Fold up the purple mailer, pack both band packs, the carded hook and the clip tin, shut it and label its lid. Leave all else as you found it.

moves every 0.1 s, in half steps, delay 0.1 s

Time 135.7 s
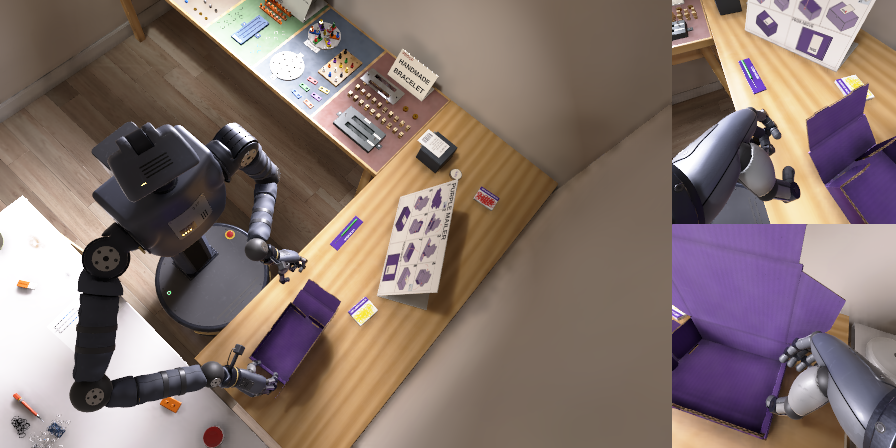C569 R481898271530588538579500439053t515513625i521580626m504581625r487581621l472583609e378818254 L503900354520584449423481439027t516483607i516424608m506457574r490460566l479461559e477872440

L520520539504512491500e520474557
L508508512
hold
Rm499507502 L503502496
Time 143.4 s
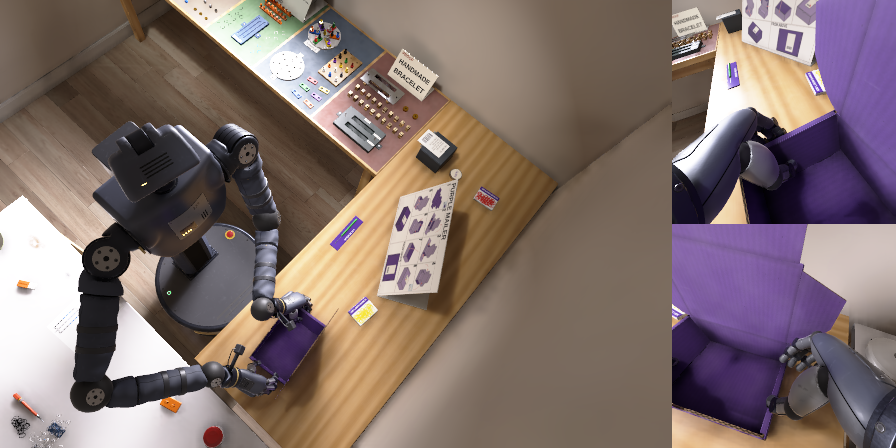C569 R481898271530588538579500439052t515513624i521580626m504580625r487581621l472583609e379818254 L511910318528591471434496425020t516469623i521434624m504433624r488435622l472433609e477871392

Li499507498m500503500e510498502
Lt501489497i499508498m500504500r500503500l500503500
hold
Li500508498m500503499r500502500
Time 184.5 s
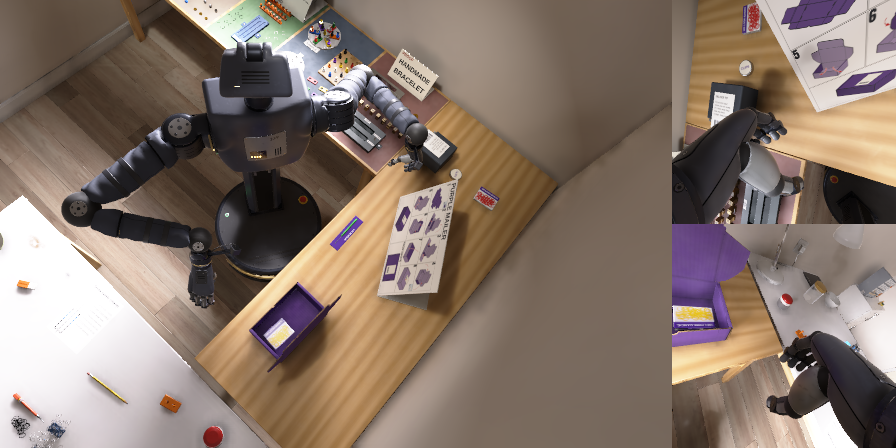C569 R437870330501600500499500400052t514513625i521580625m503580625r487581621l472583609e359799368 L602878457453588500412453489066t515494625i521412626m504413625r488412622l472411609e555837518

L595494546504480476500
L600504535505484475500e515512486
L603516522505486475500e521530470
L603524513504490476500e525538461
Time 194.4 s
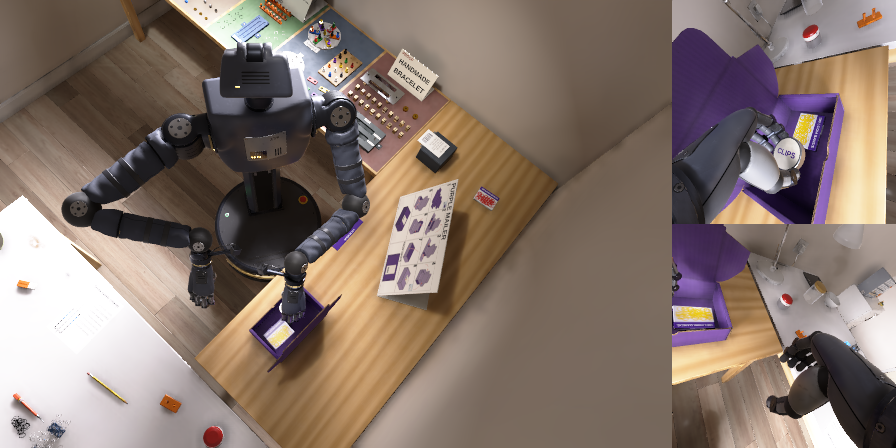C569 R437870330501600500499500400052t514513625i521580625m503580625r487581621l472583609e359799368 L493891317498600502508498600045t514482625i521422626m504422625r488427622l472425609e548855398

L461518454496520496500
hold
hold
L504500503499500503500t502489498
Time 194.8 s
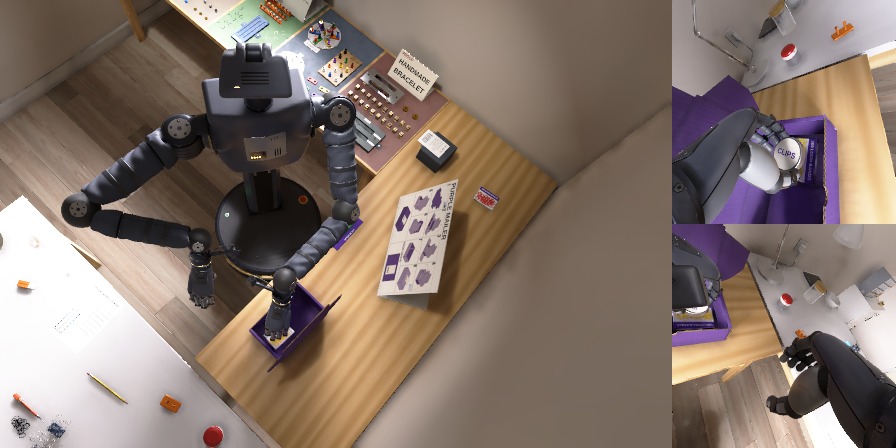C569 R436870330501600500499500400052t514513625i521580625m503580625r487581621l472583609e359799368 L486894309501600500520500598045t514482625i521422625m504423625r488427622l472425609e543852394

hold
L500506500
L496534497
L496562496e487506504
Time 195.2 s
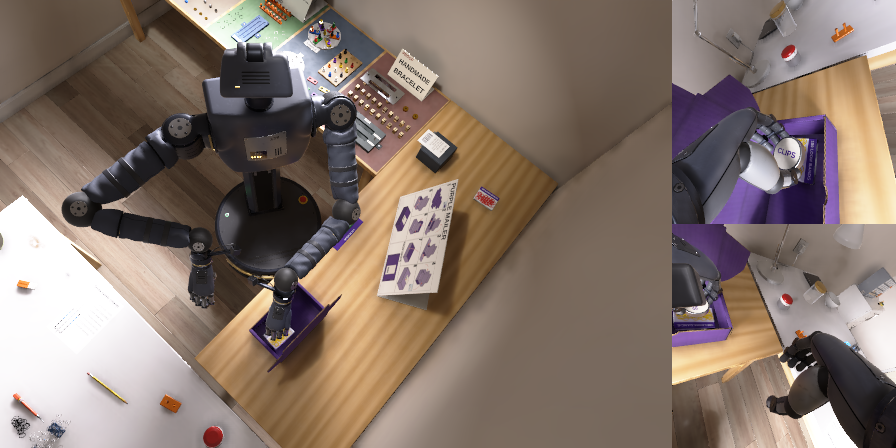C569 R437870330501600500499500400052t514513625i521580625m503580625r487581621l472583609e359799368 L486895309500600499520500598044t516482624i521422625m504423625r488427622l472425609e542853395

L496574496t500490499
L498570496
L500556500
L500536500t500492499i500506500m500502500
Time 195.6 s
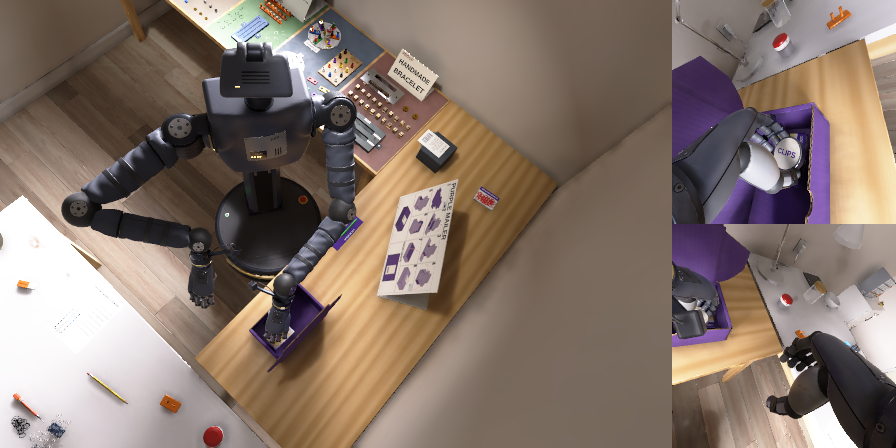C569 R437870330501600500499500400052t514513625i521580625m503580625r487581621l472583609e359799368 L486910308501600500520500598045t515482625i521422625m504423625r488427622l472425609e539855396

L500518500t500497500i500502500m500501500
Lt500501500i500499500m500499500r500499500l500499500
Lt500502500i500498500m500498500r500497500l500497500
Lt500503500i500497500m500496500r500496500l500496500
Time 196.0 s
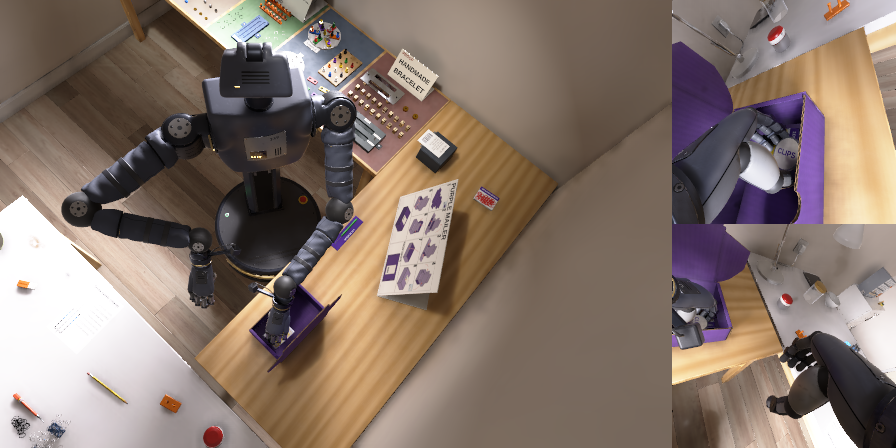C569 R437870330501600500499500400052t514513625i521580625m503580625r487581621l472583609e359799368 L486913308500600500521500598047t515483625i521421626m504422625r488427622l472424609e538855396

Lt500504500i500496500m500496500r500495500l500495500
Lt500508500i500495500m500495500r500490500l500491500
Li500497500l500492500
Lt500504500
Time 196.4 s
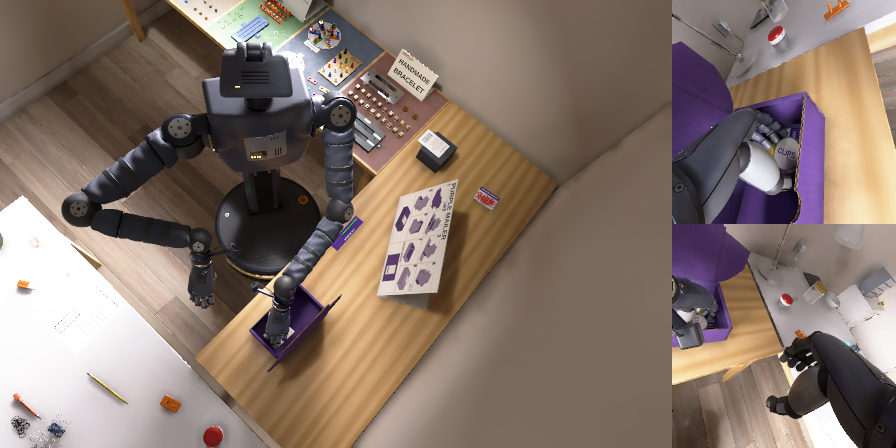C569 R437870330501600500499500400052t514513625i521580625m503580625r487581621l472583609e359799368 L486913308500600500520500598058t515489625i521416626m504417625r488418622l472416610e538855397

hold
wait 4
L500498500
L500488500
L501472502
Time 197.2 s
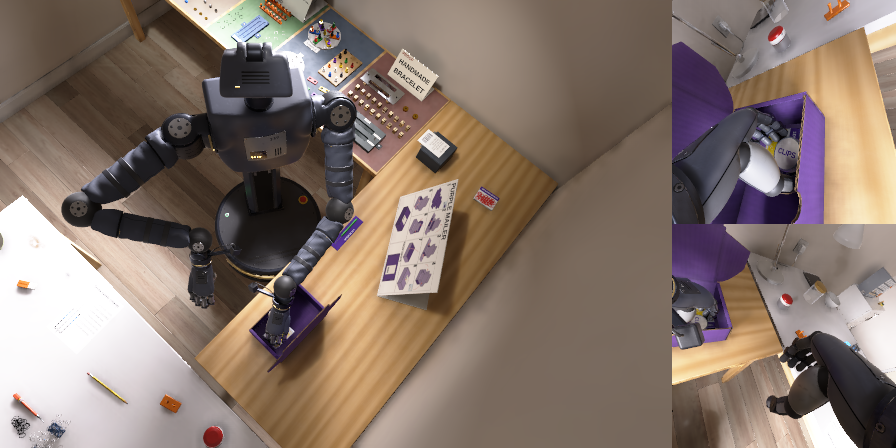C569 R437870330501600500499500400052t514513625i521580625m503580625r487581621l472583609e359799368 L486912308500600500520500598061t515491625i521415626m504415625r488415622l472413609e538855396

L502446504
L504426507
L511416513
L515422517e535486494
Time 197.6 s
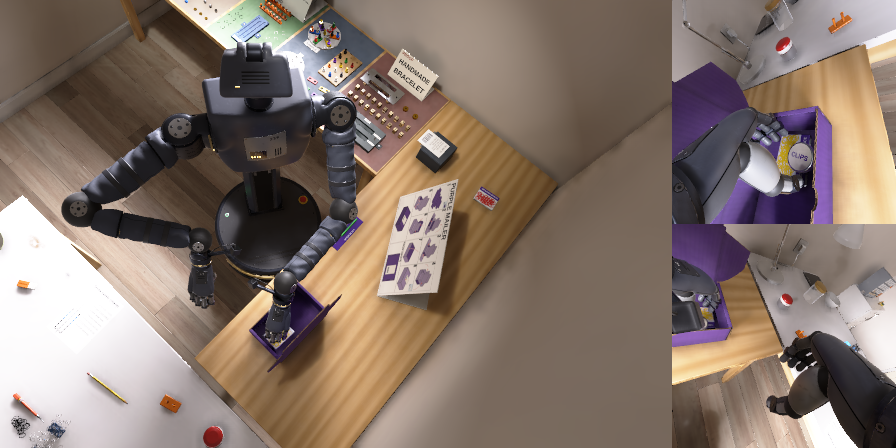C569 R437870330501600500499500400052t514513625i521580625m503580625r487581621l472583609e359799368 L487898309500600499520501598061t515491625i521415626m504415625r488415622l472413609e543854396

L510450511
L504484504
hold
hold
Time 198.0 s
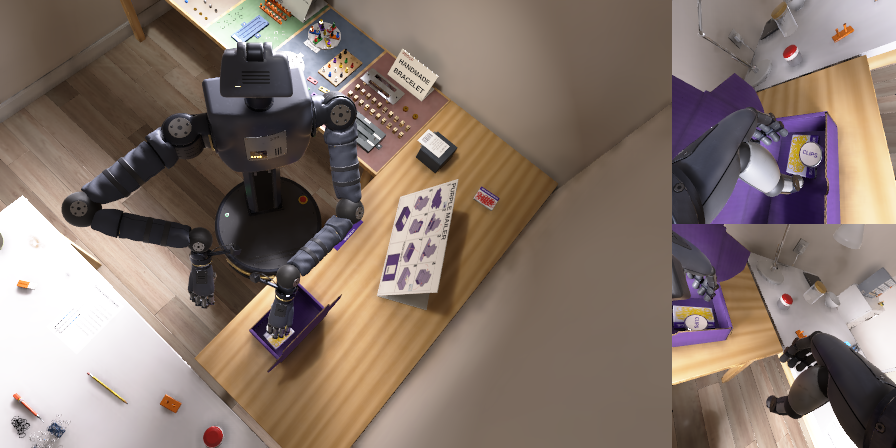C569 R437870330501600500499500400052t514513625i521580625m503580625r487581621l472583609e359799368 L488892311500600499520500598061t515491625i521415626m504415625r488415622l472413609e546852395

L513500536500484500500t500501500i500499500m500499501r500499500l500499500
L529498575501468502500t500502500i500498500m500498501r500498500l500498500
L538498593502460504500m500498500
L540496594504460503500i500498500r500498500l500499500
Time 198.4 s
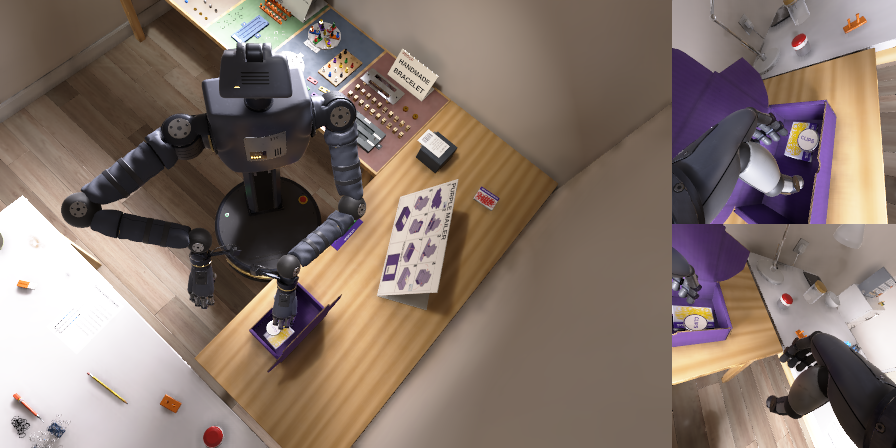C569 R437870330501600500499500400052t514513625i521580625m503580625r487581621l472583609e359799368 L493892323499600500502500600064t515493625i521414626m504414626r488413622l472411609e550859404

L540498594505460502500r500499500
L542498593505460502500t500502500i500498500m500498500r500498500l500499500
L547498593506460504500r500499500e524524562
L553496596510462506500m500498500r500498500l500498499
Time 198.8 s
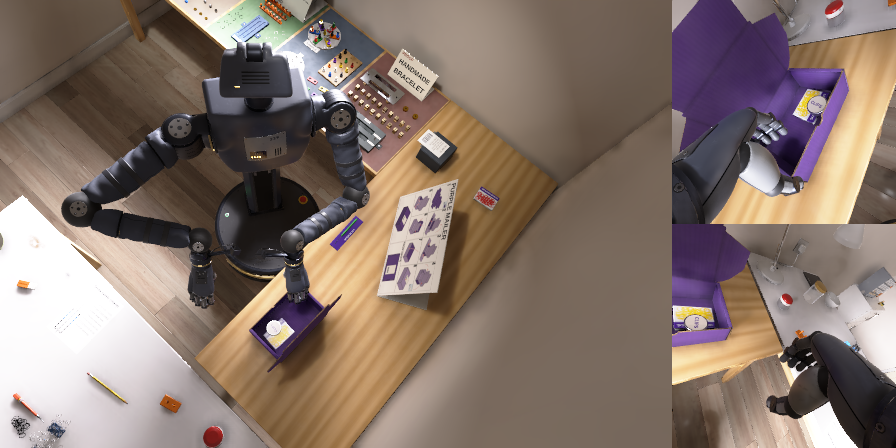C569 R436870330501600500499500400052t514513625i521580625m503580625r487581621l472583609e359799368 L502891343496600502473497596067t515494625i521412626m504412625r488411622l472411609e555865418

L559494596513464509500t500501500i500499500
L565494595517466512500t500502500i500498500m500498500r500498500l500497499
L572494589521470514500
L578494584524474517500t500503499i500498499m500498500r500498500l500495498
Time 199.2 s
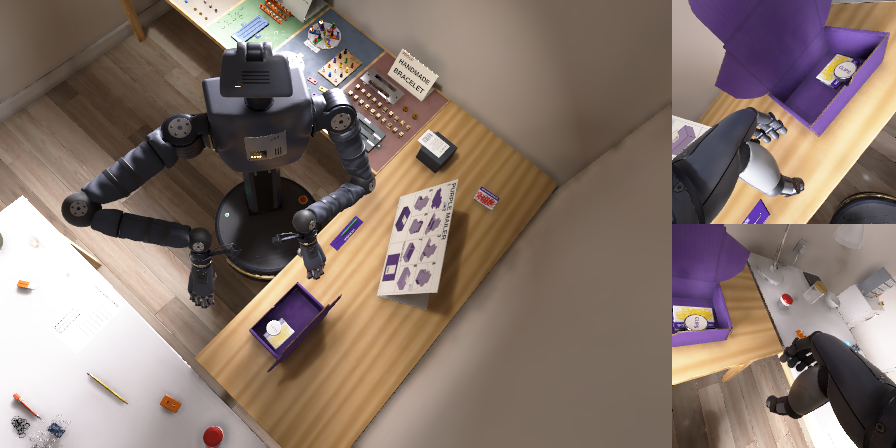C569 R437870330501600500499500400052t514513625i521580625m503580625r487581621l472583609e359799368 L515890363486598511451483586071t515496625i521410626m504410625r488410622l472409609e562868433

L584492579526478521500i500499500e556488572
L587490575525482523500t500502500i500498500m500498500r500498500
L590490573526484525500
L592490572526484525500t500502500i500498500m500498500r500498500l499496499e582446575
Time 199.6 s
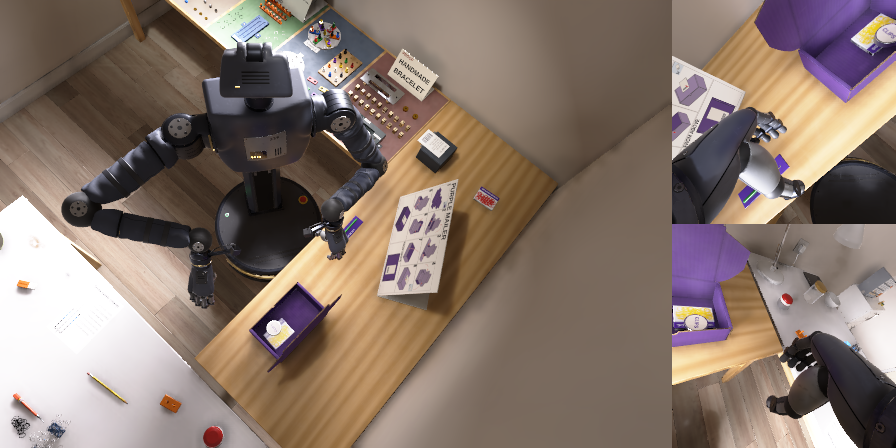C569 R437870330501600500499500400052t514513625i521580625m503580625r487581621l472583609e359799368 L532887380467591525444460573075t515498624i521408626m504408625r488408622l473409609e574864450

L591488570525486523500e604414573
L590488571524486521500i500498500m500498500r500498500l499496498e590408580
L587488575522484521500e560416593
L582486579518482518500t500502500m500498500r500498500l500498499e537424600
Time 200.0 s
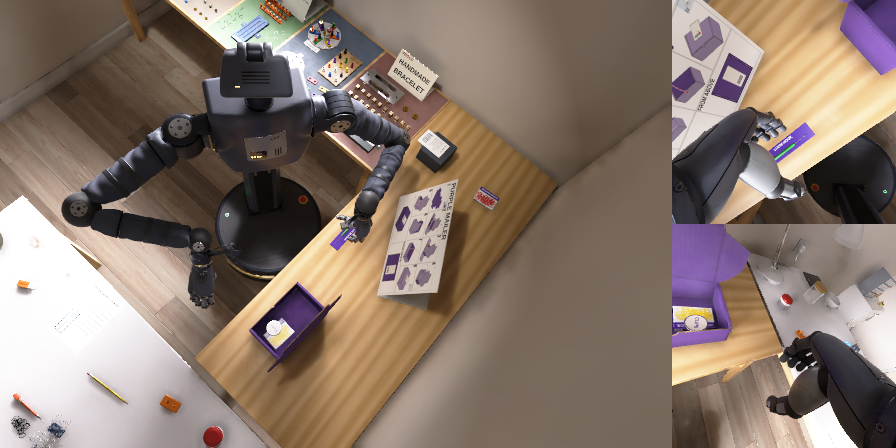C569 R437870330501600500499500400052t514513625i521580625m503580625r487581621l472583609e359799368 L551885396449579535445439558079t515500624i521406626m504406625r487406622l472405607e591846468

L578482584514480515500i500499500r500499500l501500500e516430604
L574482586510478511500i500498500m500498500r500498500e490446606
L572484589507478505500r500499500l500500501e464470606
L569484593504478500500t501501500r500498500l500499500
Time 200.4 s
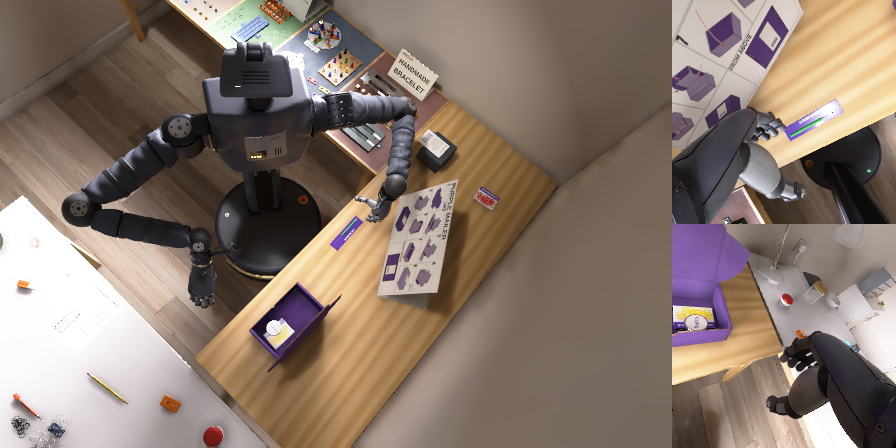C569 R437870330501600500499500400052t514513625i521580625m503580625r487581621l472583609e359799368 L567880414437571531443431544082t514502624i521404626m503404625r487404622l473405607e590835491

L566484596504476496500r500499500l499498499
L566484596503474492500t500502500i500499500m501498500r500498500l500497499
L566488596501476488500
L568490596502476486500t500502500i500498500m500498500r500498500
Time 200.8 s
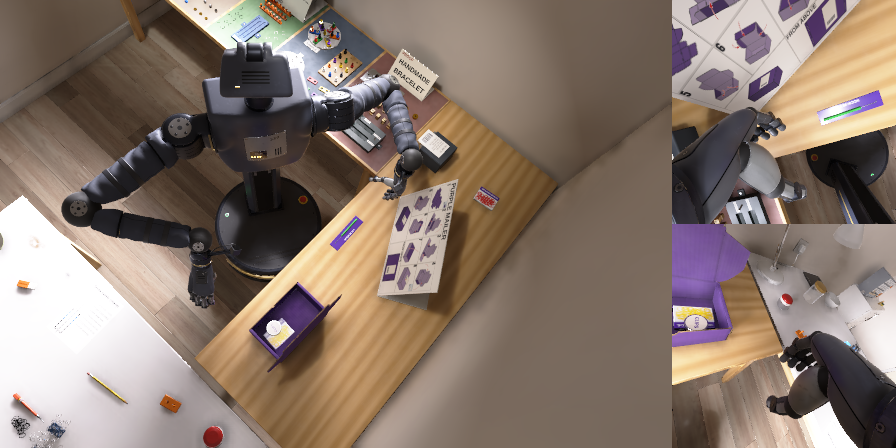C569 R437870330501600500499500400052t514513625i521580625m503580625r487581621l472583609e359799368 L581877434436574520433433532086t515504624i521403626m504403625r487402622l473404606e574834510

L572492594502478481500
L576496589501480479500t500502500i500498500m500498500r500498500l499497499e426514535
L579502581500482478500e437520521
L585506571499486476500t500502500i500498500m500498500e454522507
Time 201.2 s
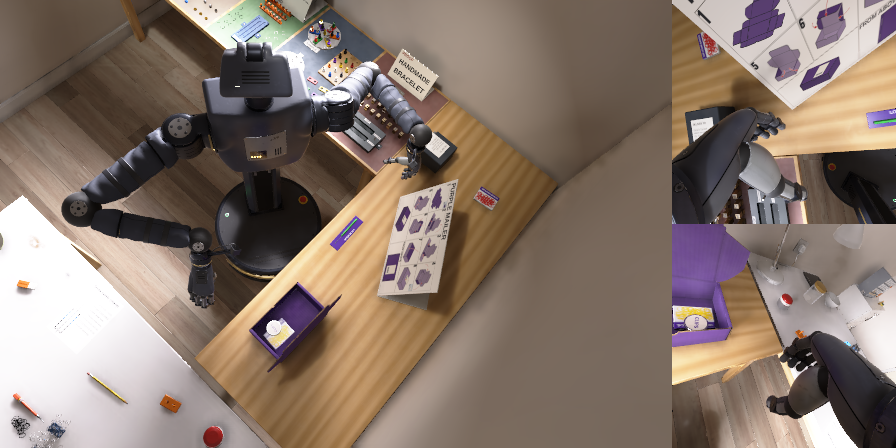C569 R437870330501600500499500400052t514513625i521580625m503580625r487581621l472583609e359799368 L597876452445583511420444521090t515506624i522401626m504401625r487400622l472401605e559835518

L593512561501490475500r500499500l500499499e470532493
L597518550500494473500t500501500m500498500r500498500l500499499e484538481
L601524536498500474500e501530479
L604528524499504476500t500501500i499499500l501500500e512536467
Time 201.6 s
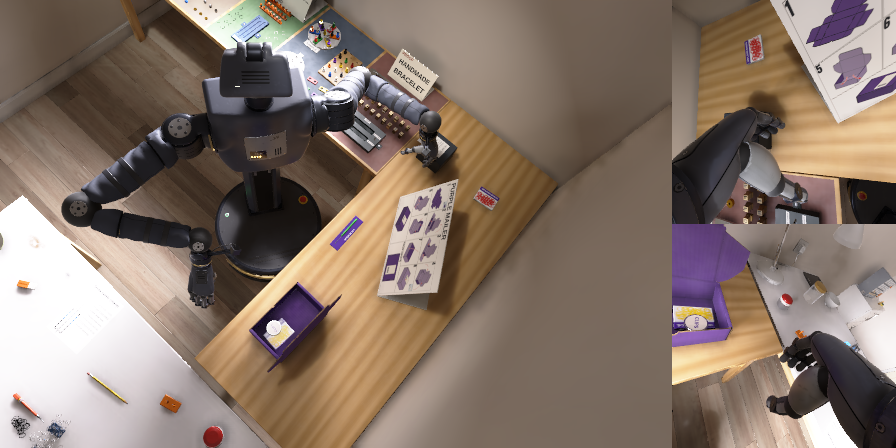C569 R437870330501600500499500400052t514513625i521580625m503580625r487581621l472583609e359799368 L618880463460592508410460518093t515507624i522399626m504399625r487398622l472400604e555841516

L606528511499508476500m500499500e526532462
L606532501499510476500t500502500i500498500m500498500r500498500
L607532491499514476500l500499500
L606530483498516479500m500498500l499498499
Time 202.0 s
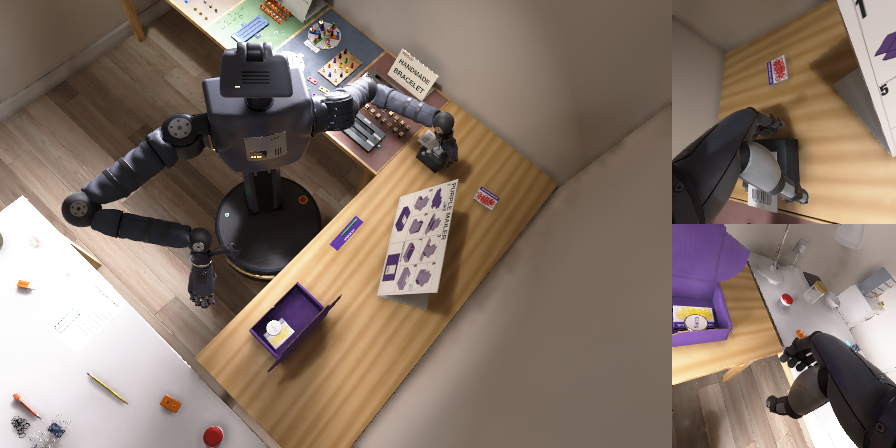C569 R437870330501600500499500400052t514513625i521580625m503580625r487581621l472583609e359799368 L641886465477597509406475525096t515509624i521398626m504397625r487397622l473400604e563845509

L605530472498518479500l499497499
L605528463500518478500t500501500i500497499m500498500r500498500
L602524453501520479500m500499500
L597520444504520482500t500502500i500496499m500498500l500497498
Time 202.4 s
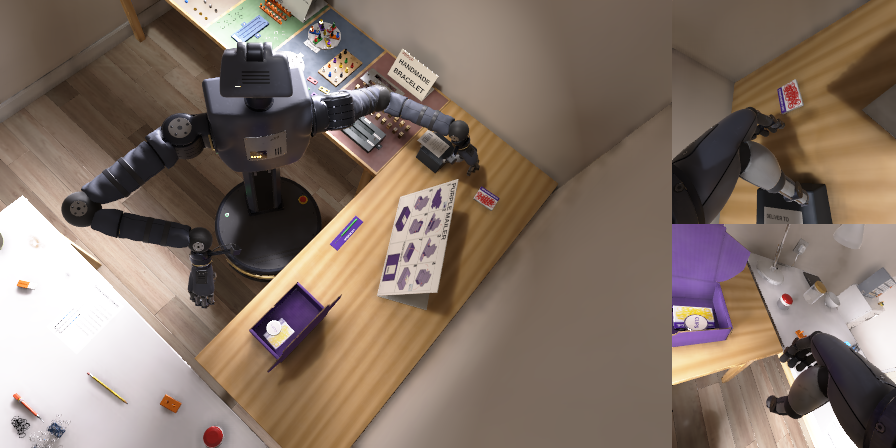C569 R437870330501600500499500400052t514513625i521580625m503580625r487581621l472583609e359799368 L664891458492599511408488538096t515510624i521398625m504396625r487395622l472399604e575844499

L594518437504522482500m500499500
L593516431504522482500t501502499i500497499m500498500r500499500l500497498
L591514427504522482500m500499500
L584510431505520484500
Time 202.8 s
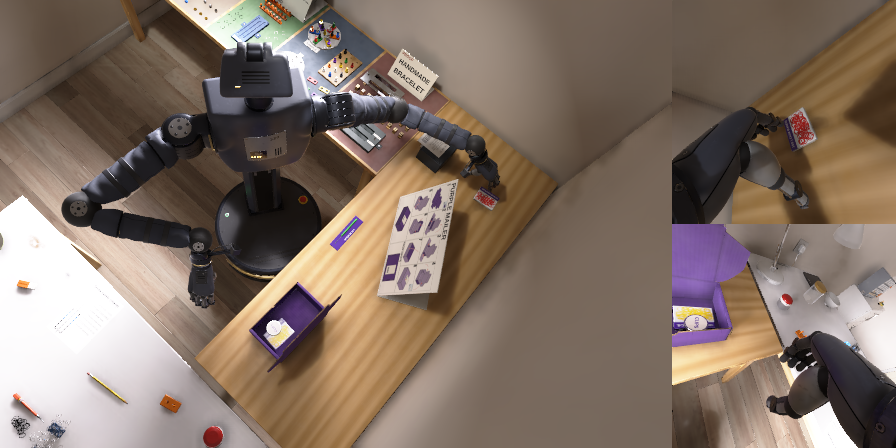C569 R437870330501600500499500400052t514513625i521580625m503580625r487581621l472583609e359799368 L685895445505599514414497551096t515512623i521394624m504394625r487394622l473399604e590840484

L552504456504512489500
L518500482502504495500
L501500497
hold
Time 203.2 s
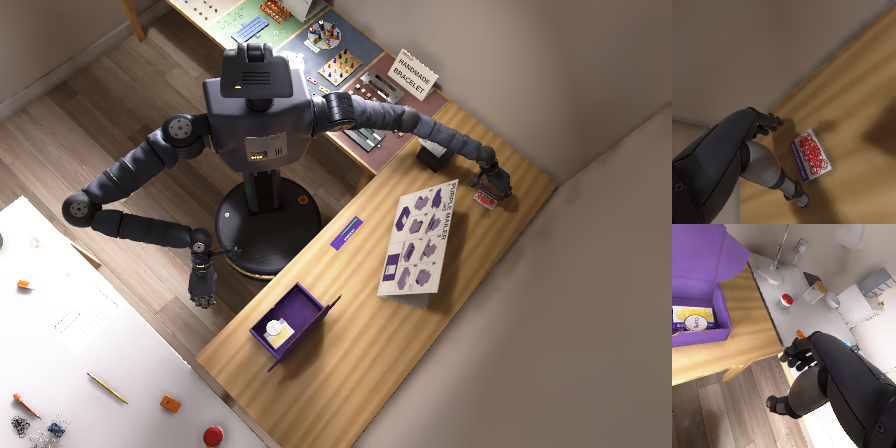C569 R437870330501600500499500400052t514513625i521580625m503580625r487581621l472583609e359799368 L691895440510598516417500556096t516513623i521394624m504394625r487393622l473398604e595838477

L501504497
L510528493502502499500
L517554489503504496500
L517566489503506496500
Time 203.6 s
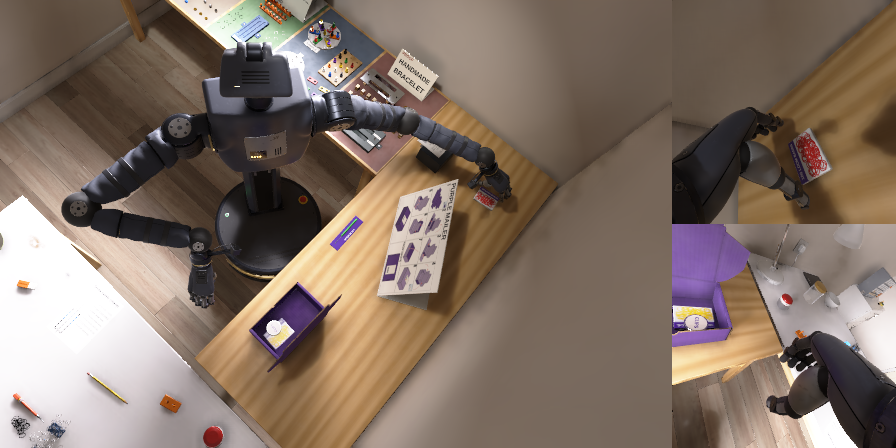C569 R437870330501600500499500400052t514513625i521580625m503580625r487581621l472583609e359799368 L693901439512598517418500557096t516513623i521394624m504394625r487393622l473398604e596839473

L510566493503506496500
L504552498
L500538500
L500530500
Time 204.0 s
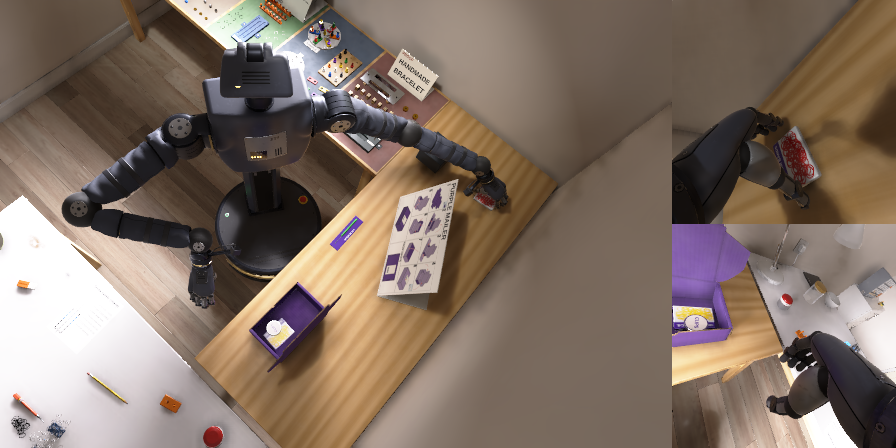C569 R437870330501600500499500400052t514513625i521580625m503580625r487581621l472583609e359799368 L695913438513597518419500559096t516513623i521394624m504394625r487393622l473398604e597840463

L500530500t500498501i500502501m500502500r500502500l499499499
L499520498
L499508498
L500502500
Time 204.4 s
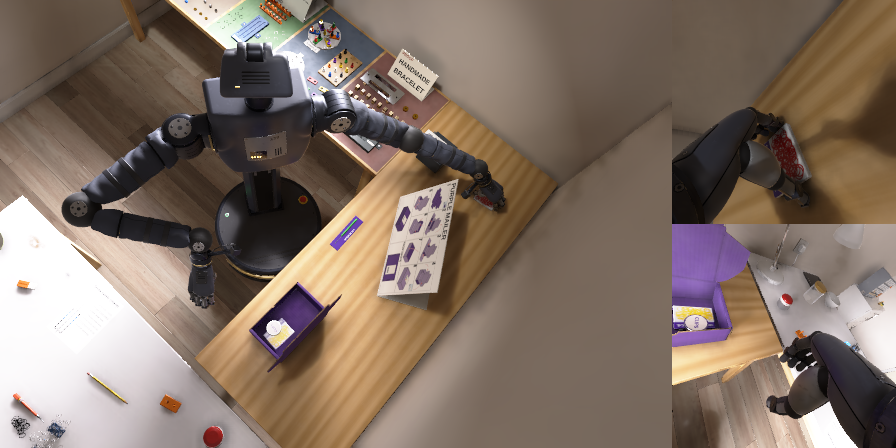C569 R437870330501600500499500400052t514513625i521580625m503580625r487581621l472583609e359799368 L695917438514597518419501559096t516511624i521396625m504395625r487395622l473400605e598840459

hold
hold
Lt499497501i500503501m500503500r500503500l499499499
Lt500493502i500504501m500501500
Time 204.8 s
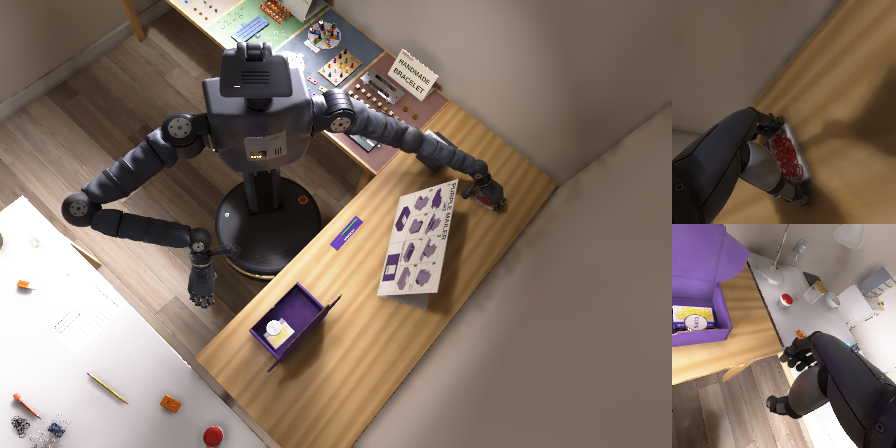C569 R437870330501600500499500400052t514513625i521580625m503580625r487581621l472583609e359799368 L695917438514597518419501559096t515510624i521396625m504396625r487396622l473401605e598840458

Lt500489503i500506502m500502500
Lt500487503i500507502m500502501
Lt500489502r500504500l500499500
Lt500492501m500502500
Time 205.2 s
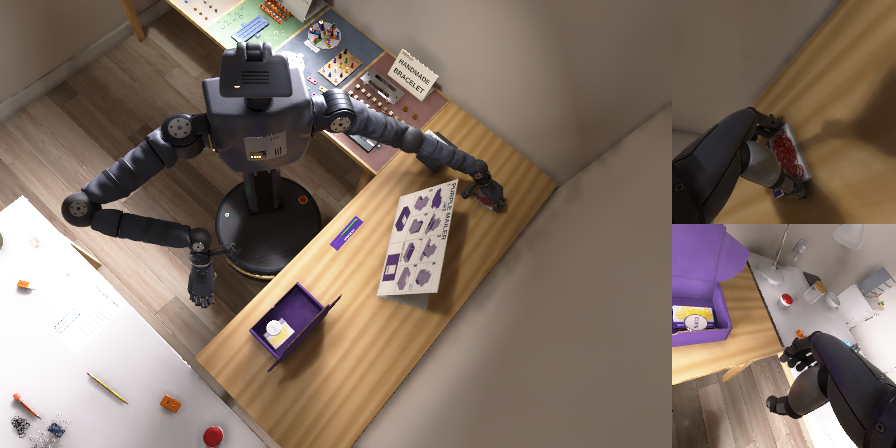C569 R437870330501600500499500400052t514513625i521580625m503580625r487581621l472583609e359799368 L695917438514597518419501559089t514503626i521399626m504399626r487399622l472402606e598840458

Lt501493501i500506502
hold
Lt501492501
Ll500501500
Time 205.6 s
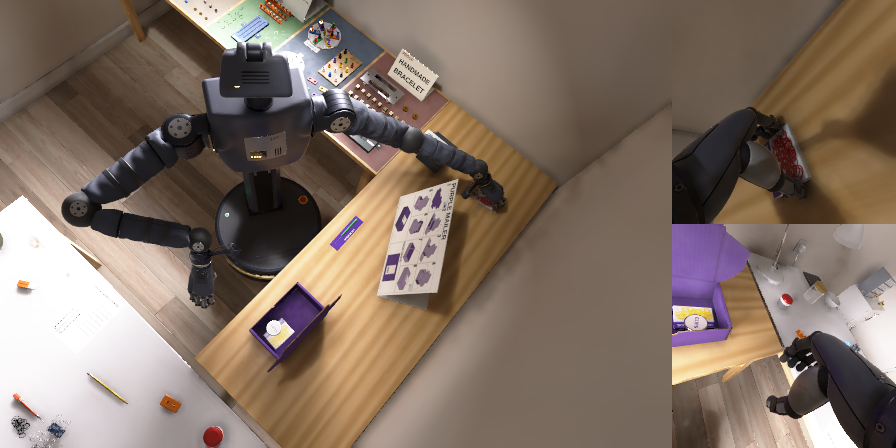C569 R437870330501600500499500400052t514513625i521580625m503580625r487581621l472583609e359799368 L695917438514597518419501559088t514503625i521399626m504400626r487402622l472402605e598840458

hold
hold
L500500500
L501486502
L501468502
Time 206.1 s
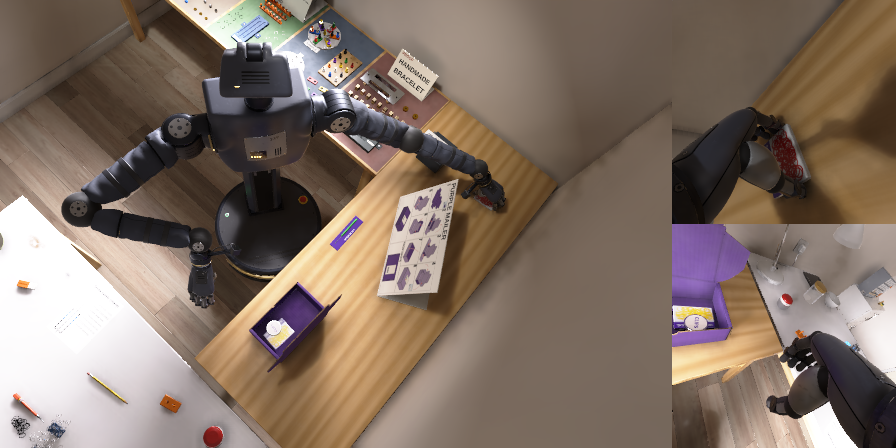C569 R437870330501600500499500400052t514513625i521580625m503580625r487581621l472583609e359799368 L695916438514598518419501559088t515503625i521400626m504400626r487402622l472403605e598840460

L501444502
L498424501
L498412501
L497416499
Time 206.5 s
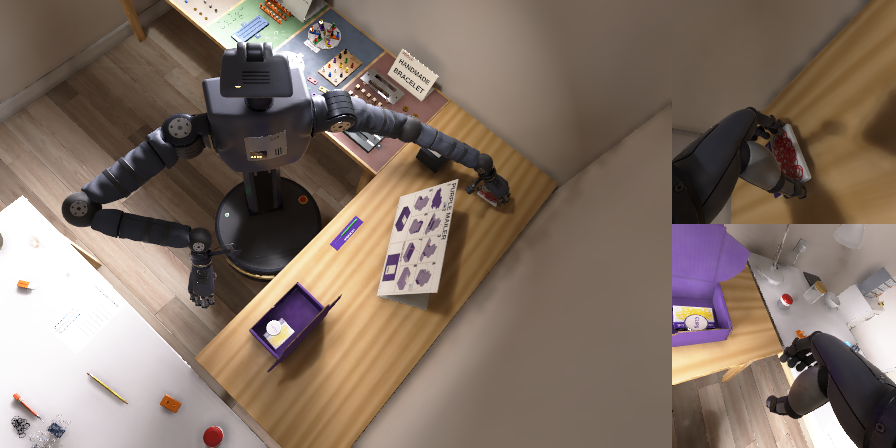C569 R437870330501600500499500400052t514513625i521580625m503580625r487581621l472583609e359799368 L695901438514597518419501559088t515503625i521400626m504400626r487402622l472403605e597838472

L499448498
L502480499
hold
hold
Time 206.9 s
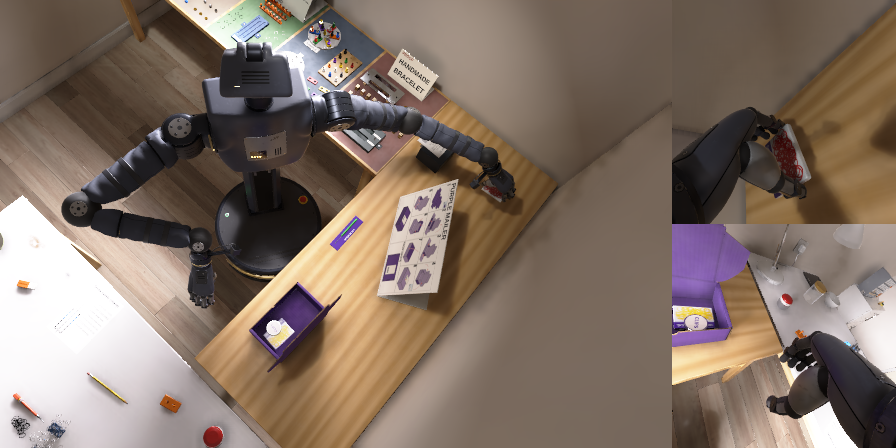C569 R437870330501600500499500400052t514513625i521580625m503580625r487581621l472583609e359799368 L695894438514597518419501559088t515503625i521400626m504400626r487402622l472403605e597836475

Lt502491501i499506501m500501500r500501500
hold
L499498503
Lt499495500m500501500r500501500l500501501
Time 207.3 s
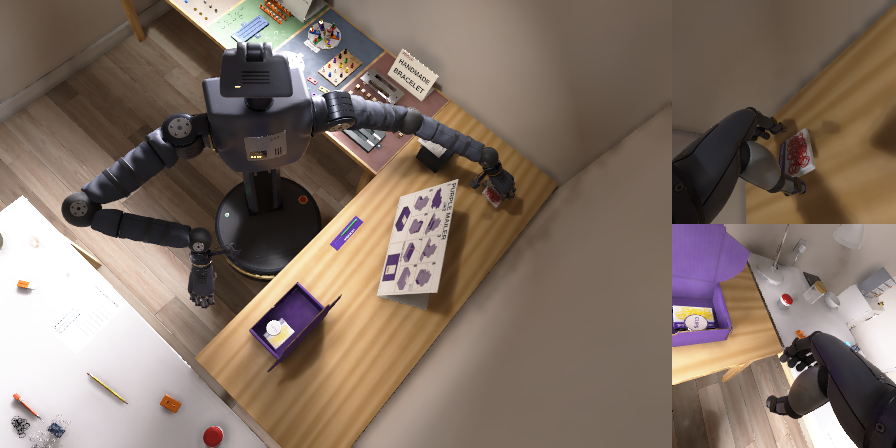C569 R437870330501600500499500400052t514513625i521580625m503580625r487581621l472583609e359799368 L695894438514597518419501559075t516495626i520409628m504400626r487403622l472403605e597836475

L499500503t499497500i500498499r500502500
Lt499507498i501491497m500505500
hold
Li501491497
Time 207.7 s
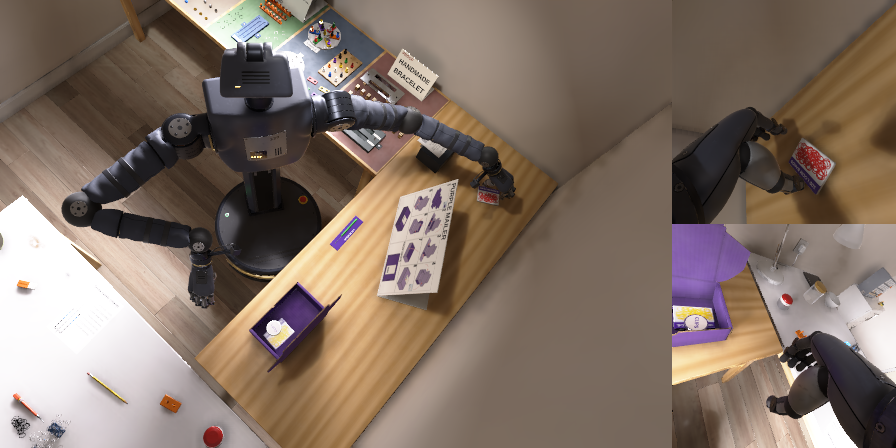C569 R437870330501600500499500400052t514513625i521580625m503580625r487581621l472583609e359799368 L695894439514597518419501559078t515498625i521407628m504404625r487405622l472404606e597836475

Li500494498
Li500495498
Lt500499500i500493498
Lt500495501m500501500
Lt500490501i500497499m500503500
